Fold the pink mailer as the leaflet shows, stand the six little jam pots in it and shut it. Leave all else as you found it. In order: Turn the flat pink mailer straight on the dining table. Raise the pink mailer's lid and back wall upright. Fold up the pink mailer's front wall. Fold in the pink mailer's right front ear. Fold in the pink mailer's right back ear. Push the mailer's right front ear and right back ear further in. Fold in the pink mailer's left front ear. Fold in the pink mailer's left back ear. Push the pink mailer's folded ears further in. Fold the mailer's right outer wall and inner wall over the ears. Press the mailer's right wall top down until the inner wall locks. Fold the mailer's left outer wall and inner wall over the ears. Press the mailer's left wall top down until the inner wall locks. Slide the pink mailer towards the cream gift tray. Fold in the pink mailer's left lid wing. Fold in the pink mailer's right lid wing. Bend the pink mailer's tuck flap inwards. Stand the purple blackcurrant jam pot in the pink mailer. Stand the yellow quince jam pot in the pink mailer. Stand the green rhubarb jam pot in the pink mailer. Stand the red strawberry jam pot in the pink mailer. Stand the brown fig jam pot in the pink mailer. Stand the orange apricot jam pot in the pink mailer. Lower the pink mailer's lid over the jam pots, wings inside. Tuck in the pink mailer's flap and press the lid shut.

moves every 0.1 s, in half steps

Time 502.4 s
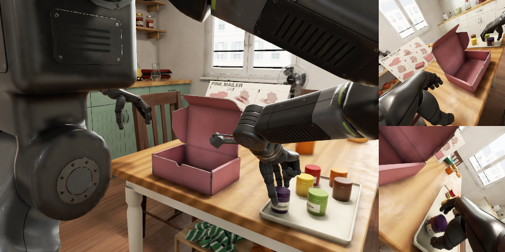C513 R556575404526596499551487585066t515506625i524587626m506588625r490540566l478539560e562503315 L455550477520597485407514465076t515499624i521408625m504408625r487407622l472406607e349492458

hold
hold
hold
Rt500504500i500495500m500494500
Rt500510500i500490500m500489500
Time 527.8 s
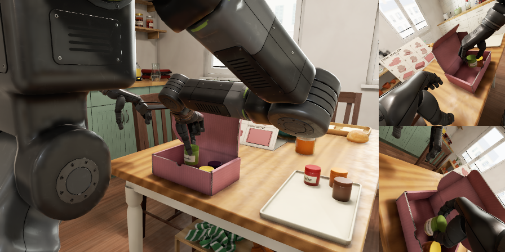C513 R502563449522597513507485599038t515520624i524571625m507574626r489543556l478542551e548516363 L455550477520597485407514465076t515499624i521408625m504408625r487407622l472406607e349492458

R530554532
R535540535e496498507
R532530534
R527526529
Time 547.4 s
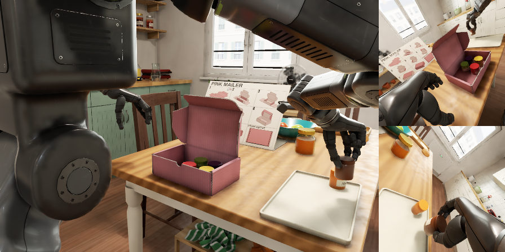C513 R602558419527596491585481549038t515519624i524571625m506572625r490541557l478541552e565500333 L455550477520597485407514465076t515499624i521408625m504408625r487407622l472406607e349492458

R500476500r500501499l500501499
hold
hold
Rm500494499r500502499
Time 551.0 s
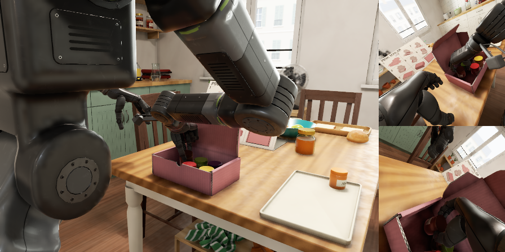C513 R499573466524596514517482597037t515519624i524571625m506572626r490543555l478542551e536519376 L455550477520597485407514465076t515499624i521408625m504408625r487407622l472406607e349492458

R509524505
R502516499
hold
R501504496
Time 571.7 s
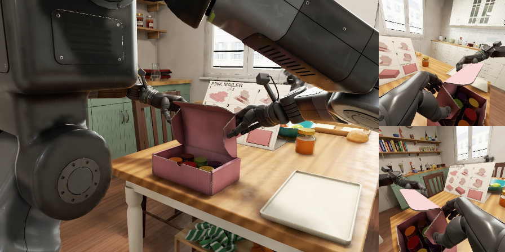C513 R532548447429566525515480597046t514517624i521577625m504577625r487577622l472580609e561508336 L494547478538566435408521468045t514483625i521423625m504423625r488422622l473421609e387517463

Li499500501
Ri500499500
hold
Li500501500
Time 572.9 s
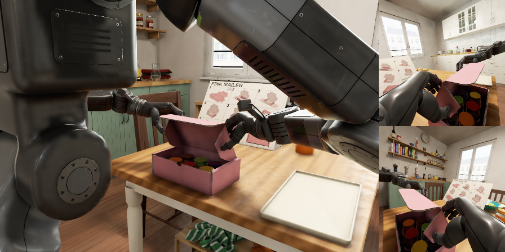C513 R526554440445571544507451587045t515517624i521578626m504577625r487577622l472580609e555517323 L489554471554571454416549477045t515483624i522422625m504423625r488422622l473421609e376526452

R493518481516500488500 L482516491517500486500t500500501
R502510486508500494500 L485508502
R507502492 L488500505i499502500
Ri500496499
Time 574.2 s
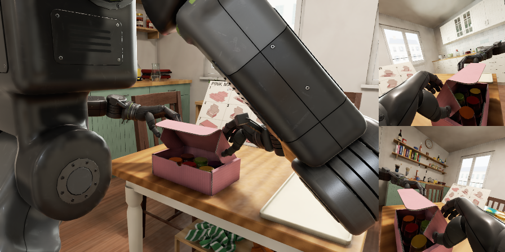C513 R526556438449571549504445583045t515517624i521577625m504577625r487577622l472580609e544528318 L486556471558570459419556481045t515483625i521423626m504423625r488422622l473421609e374528448

Re449542504
R505494489t500499500i500498500m500501500r500501500l500501500e459530496
R518484474
R526470462498502499500i500499500
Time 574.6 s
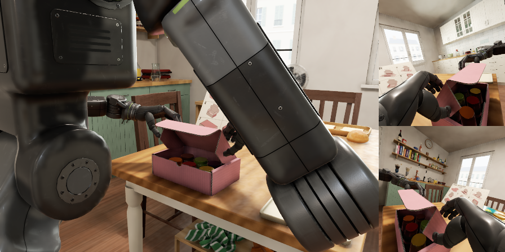C513 R528555435449571549504445584045t515517624i521576625m504578625r487578622l472580609e537534317 L486556471558570459419556481045t515483625i521423626m504423625r488422622l473421609e374528448

R528458456496506499500
R515454465490512497500i500501500
R494454479485518495500i500502500 Li500502499
R476454491483522495500
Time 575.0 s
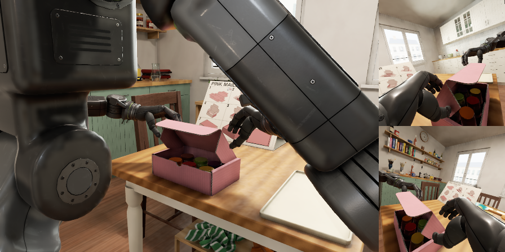C513 R530547429455576548510452587046t515516624i521577625m504578625r487578622l472580609e543526308 L486556471558570459419556481045t515483625i521423625m504423625r488422622l473421609e374528448

R466454496483524495500
R465454498483524495500
R463456504481526494500 Li500502500
R462456508478530491500
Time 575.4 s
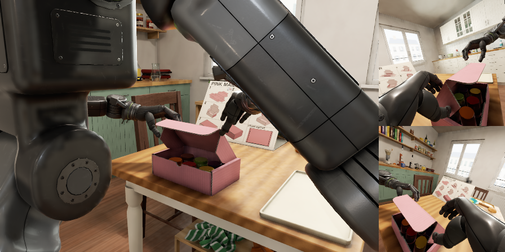C513 R523539428466583544523462589046t515516624i521577625m504578625r487578622l472580609e544525308 L486556471558570459419556481045t515483625i521423625m504423625r488422622l473421609e374528448

R455464518476532491500
R447472530474532490500
R435488545474528490500
R427498558472526488500
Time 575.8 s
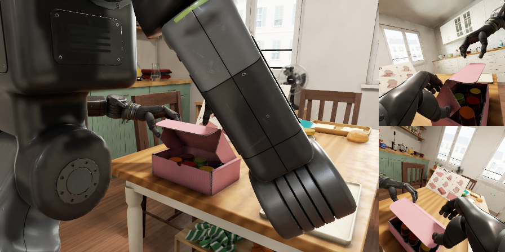C513 R513535435479591535540475588046t515516624i521577625m504578625r487578622l472580609e534537327 L486556471558571459419555481045t515483625i521423625m504423625r488422622l473421609e374528448

R431502557474522488500
R442502548480518490500 Li500503501
R462502529488512492500
R484502512
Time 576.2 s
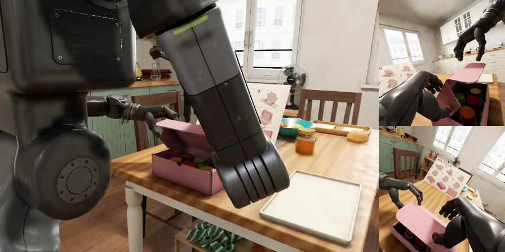C513 R503535443488596526548483586046t515516624i521577625m504578625r487578622l472580609e524540349 L485556471558570459419556481045t515483625i521423626m504423625r488422622l473421609e374528448

R498500501
Li500503499
hold
R501502498 Li501503499
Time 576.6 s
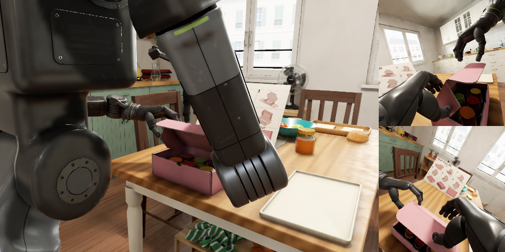C513 R503536443488596526548483586046t515516624i521577625m504578625r487578622l472580609e524540351 L486556471558570459419556481045t515483625i521423626m504423625r488422622l473421609e374528448

R502516501e505500491
R502532501
R504542501
R502542499
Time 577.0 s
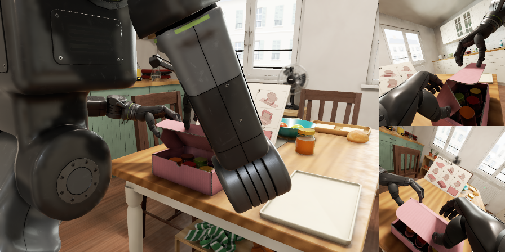C513 R504542443488596526548483586047t515516624i521577625m504578625r487578622l472580609e524541348 L486556471558570459419556481045t515483625i522423625m504423625r488422622l473421609e374528448

R504542499 Li499504500
R502544499503500497500
R502546499511500491500
R501544498519500485500t499500500 Li500498500
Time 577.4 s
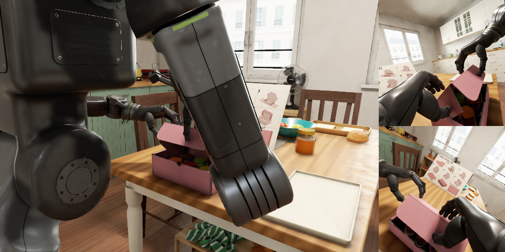C513 R504550444492595529547478585047t516515624i521577625m504578625r487578622l472580609e523542342 L485556471558570459419556481043t515483625i521427625m504423625r488422622l473421609e374528448

R498544493527500481500 Li500497500
R495538490527500479500t498500500 Li500497500
R496524493519500485500t498501500
hold
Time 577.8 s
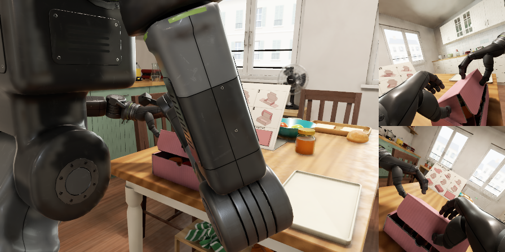C513 R503556443502590543544461581048t516514624i521577625m504578625r487578622l472580609e519545331 L485556471558570459419556481045t515483625i521423625m504423625r488422622l473421609e374528448

R504502501t498502500
hold
hold
R504502499502500499500t498503500
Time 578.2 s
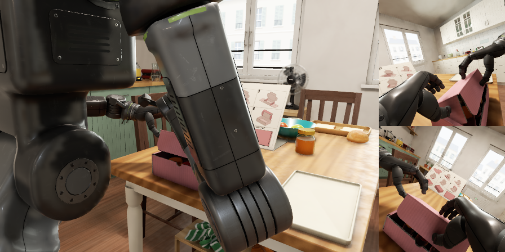C513 R503556443502590543544461581048t515514624i521577625m504578625r487578622l472580609e518545331 L485556471558570459419556481045t515483625i521423625m504423625r488422622l473421609e374528448

R502510499508500494500e500500485
R499518496514500489500
R498522493517500484500
R498522493517500484500
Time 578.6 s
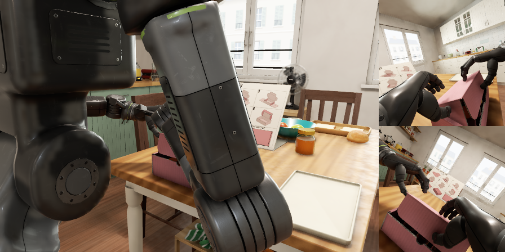C513 R503558442509586550540451577047t515515625i521577625m504578625r487578622l472580609e517545327 L485556471558570459419556481045t515483625i521423625m504423625r488422622l473421609e374528448

R498520493517500486500t497503500
R498520493515500490500
R500518494514500489500
R499518496514500489500
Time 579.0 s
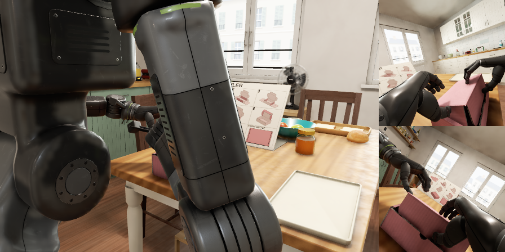C513 R502562441515580558536441572046t515517625i521577625m504578625r487578622l472580609e512546321 L485556471558570459419556481045t515483625i521423625m504423625r488422622l473421609e374528448

R501512498
Rt498500499
hold
hold
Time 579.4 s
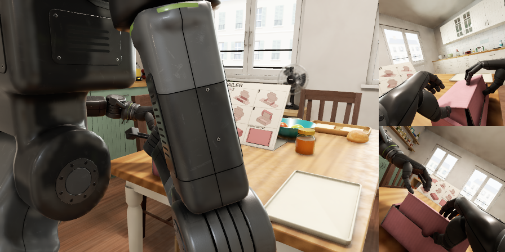C513 R501563440516578560535439571046t514517624i521578625m504578625r487578622l472580609e510547319 L485556471558570459419556481045t515483625i521423625m504423625r488422622l473421609e374528448

Rt499500500
hold
R504498499
R499498496500500500500t500500501
R496500491498500501500
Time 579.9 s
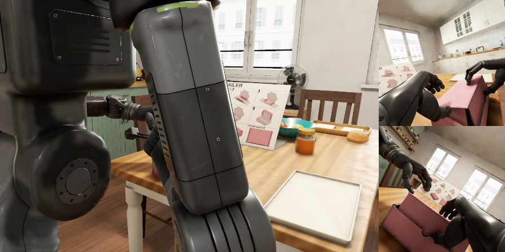C513 R501563440516578560535439571047t514516624i521578625m504578625r487578622l472580609e510546318 L485556471558570459419556481045t515483625i521423625m504423625r488422622l473421609e374528448

R495502490
R493508490 L493492504
R493514490 L476484512
R493522490t501498500 L459476519499498502500
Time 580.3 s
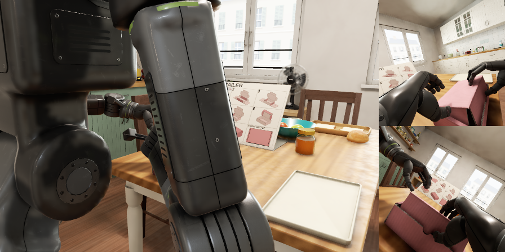C513 R500564438516579560535439571045t514521624i521581626m504581626r487579622l472580609e509546317 L483555472558571459419555481045t515483625i521423625m504423625r488422622l473421609e372528448

R493532490t501496500i500496500m500496500 L450472523500496506500e455466512
R494538492t501492501 L448474522500494515500e447452518
R497542497t502487501i500495499m500495499 L448482522500488523500e441438522
R500542500t503481503m500495499 L451490519500486529500
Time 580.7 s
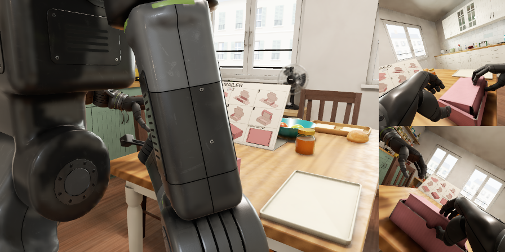C513 R499567436516578560535439571032t513532620i521578625m504580626r487579622l472580609e507546315 L472550476552577463415547476045t515483625i521423625m504423625r488422622l473421609e363519451

R501544502t503476504i500496500m500495499 L455494520501484532500
R501544504t503470504m500495499e495502503 L461496520501484532500
R500546506t504465504 L464498517501484532500
R502544507t505458505m500495499 L473498513500488523500
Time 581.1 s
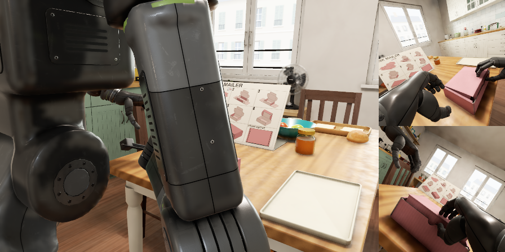C513 R499568436516578561535438570023t514538617i521576625m504577625r487579622l472580609e507546315 L463550479539587468410529467045t515483625i521423625m504423625r488422622l473421609e355506455

Rt505453505i500499500 L487498509500492513500
Rt506448505
R499540504t507445503i500502500m499498500
Rt508443501
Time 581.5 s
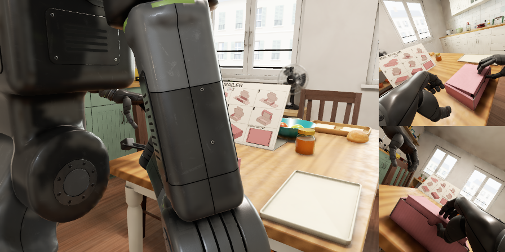C513 R499568436516577561535438570023t514537620i521576625m504574625r487579622l472580609e507546315 L462550479537588470410526465045t515483625i521423625m504423625r488422622l473421609e353502456

Rt509443500i500502500m500502500
Rt510444500m500503501
Rt510445500 L502502507
Rt511446500m500502500 L502504507
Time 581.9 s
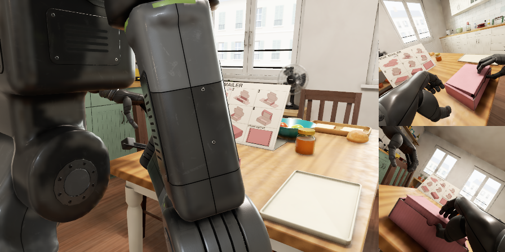C513 R500568436516577561535438570026t516536620i521577625m504577626r487579622l472580609e508546315 L462550480537588470410526465045t515483625i521423625m504423625r488422622l473421609e354503456

Rt512447500 L504504507
Rt512448500 L502502507
Rt512449500
Rt505467499
